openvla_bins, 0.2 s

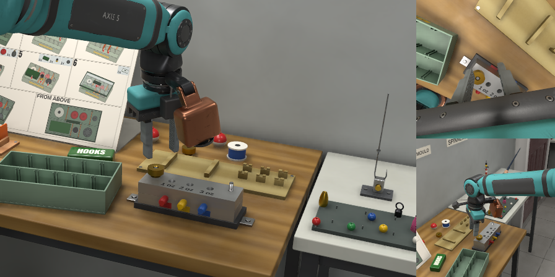R -85 16 1208, -4 88 46, 85 -21 47, 42. Camera 581, 6 -92 -39

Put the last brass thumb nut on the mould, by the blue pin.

133 120 146 147 74 87 97
